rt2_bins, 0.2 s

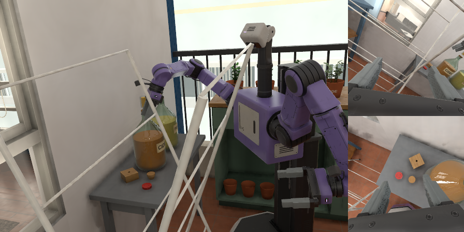R 557 -182 337, 45 1 -89, 3 -100 0, 68. L 247 470 255, 89 -44 -12, -37 -85 39, 94. Base. Camera 713 1194 780, -20 -93 -32, -97 23 -9

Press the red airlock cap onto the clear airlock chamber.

0 136 143 93 127 128 141 71 128 128 128 128 128 128 0 128 128 128
